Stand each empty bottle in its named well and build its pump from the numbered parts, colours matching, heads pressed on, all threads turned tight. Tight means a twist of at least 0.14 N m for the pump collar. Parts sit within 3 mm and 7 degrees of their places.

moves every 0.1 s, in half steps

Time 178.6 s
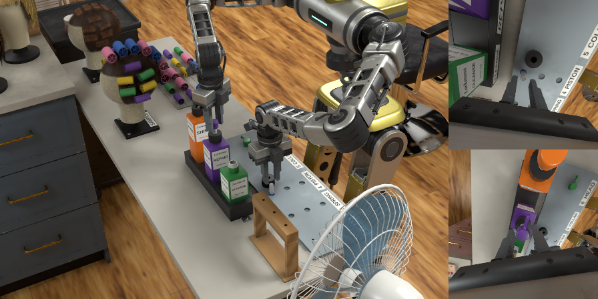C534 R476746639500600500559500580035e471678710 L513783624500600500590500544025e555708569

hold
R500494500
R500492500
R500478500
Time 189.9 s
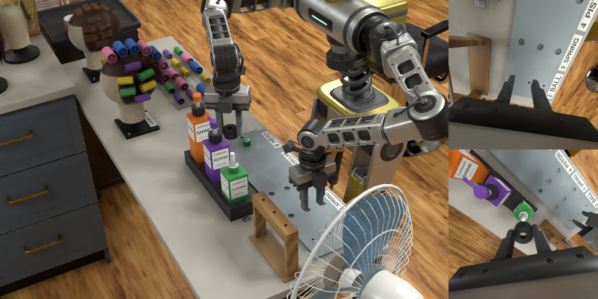C534 R488737615501600500599499484036e483676686 L538777586500600500590500544035e599695558

R500564500500490500500
R500578500
R500580500
R500558500
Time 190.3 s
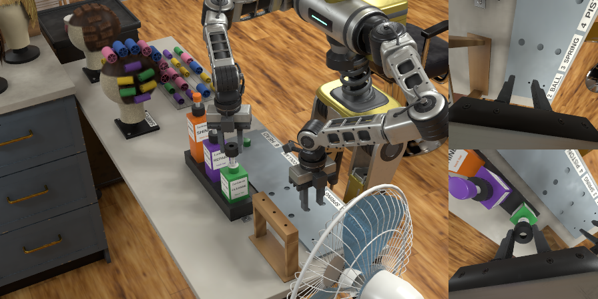C534 R488752615501600500599499488036e482684685 L538777586500600500590500544035e599695558

R500534500
R500520498
R502518498
R500512500
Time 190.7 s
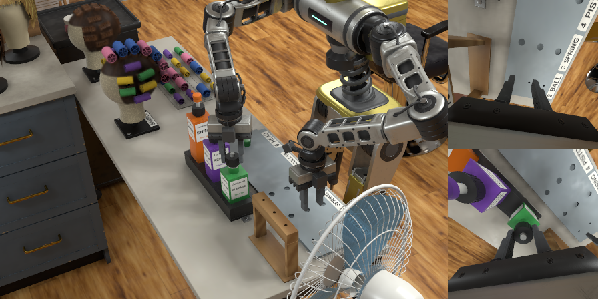C534 R488758615501600500599499488036e483687685 L538777586500600500590500544035e599695558

hold
hold
hold
R502500498500532502500
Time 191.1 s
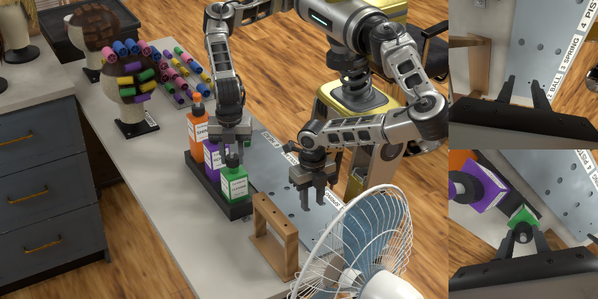C534 R488759615500600500599500488036e483688685 L538777586500600500590500544035e599695558

R502500498500568502500
R502502500500594500500
R500506500500608500500
R500510500500616500500e502494498
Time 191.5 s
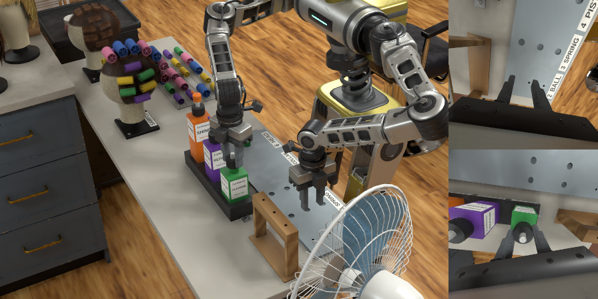C534 R488760614500600500564500423036e483687684 L538777586500600500590500544035e599695558

R500514500498618500500e502496496
R500508500498616500500e502494498 Le500500500
R502504500500616500500
R502502500500618500500
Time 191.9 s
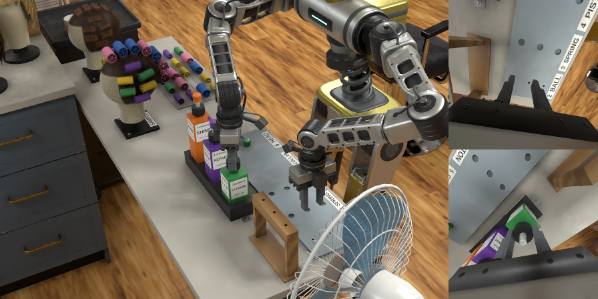C534 R488761615500600500492500400036e484686684 L538777586500600500590500544035e598694558

R502502500500618500500
R500502500500618500500
R500502500500618500500
R502502498500618500500
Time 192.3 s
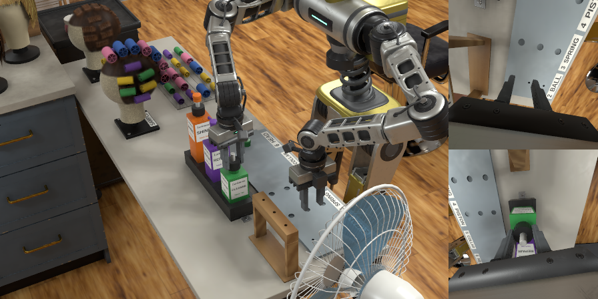C534 R488761615500600500412500452036e484685683 L538777586500600500590500544035e598694558

R502502498500616500500
R500502498498616500500
R500502500498618500500e504486494
R500502500498618500500
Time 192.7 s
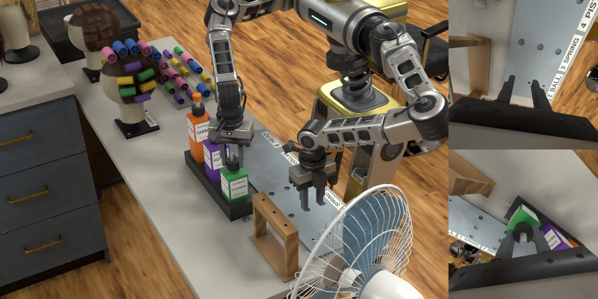C534 R488761615500600500407500537036e485682682 L538777586500600500590500544035e599695558

R500502498500618500500
R500502498500618500500
R500502498500618500500
R500502498498618500500
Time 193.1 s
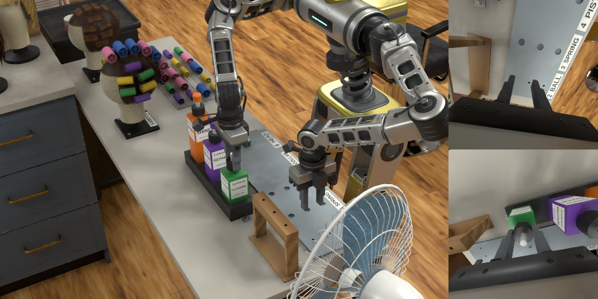C534 R488761614500600500470500595036e486680681 L538777586500600500590500544035e599695558

R500502498498618500500
R500502498500618500500e500500502
R500502498500618500500
R500502500498618500500
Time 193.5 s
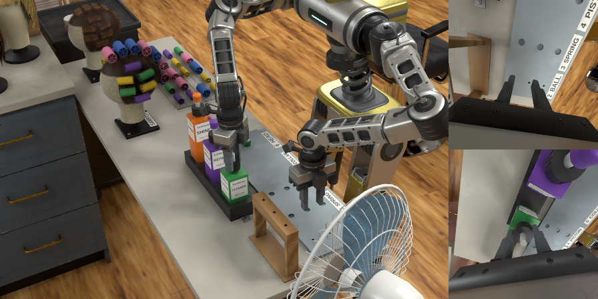C534 R488762614500600500555500584036e487679681 L538777586500600500590500544035e599694558

R500502500498612500500
R500502500500592500500
R500502500500564500510
R500502500500506500500
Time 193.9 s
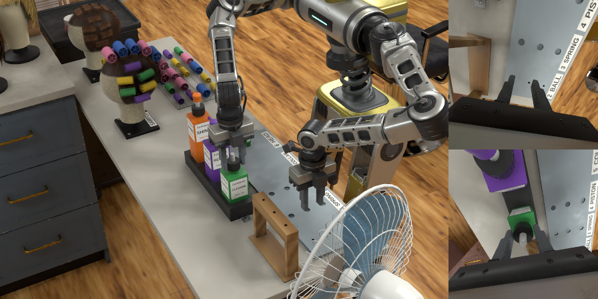C534 R488762614500600500592500540046e488677680 L538777586500600500590500544035e598695558

R500502500500448500500
R498500500500408500500
R500500500500388500500
R500500500500382500500
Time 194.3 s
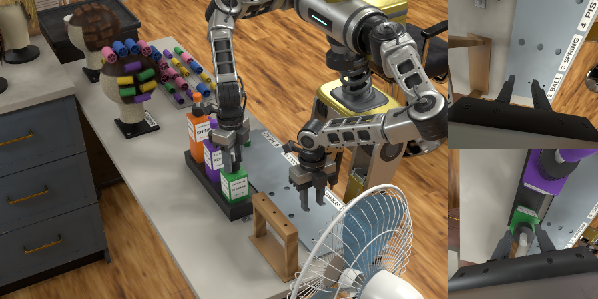C534 R488762614500600500544500590046e487679681 L538777586500600500590500544035e599695558

R500500500500382500500
R500500500500382500500
R500500500500382500500
R500500500500380500500
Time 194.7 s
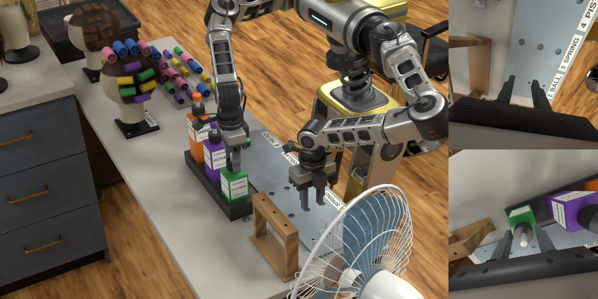C534 R488762614500600500458500591046e485682682 L538777586500600500590500544035e599694558

R500500500500380500500
R498500500500382500500
R500500500500382500500
R500500500500382500500
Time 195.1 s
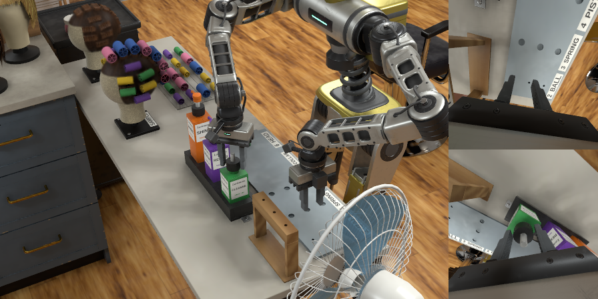C534 R488762614500600500403500524046e484685683 L538777586500600500590500544035e599694558

R502500500500384500500
R500500500500404500500
R500500500500438500485
R500500500500496500500
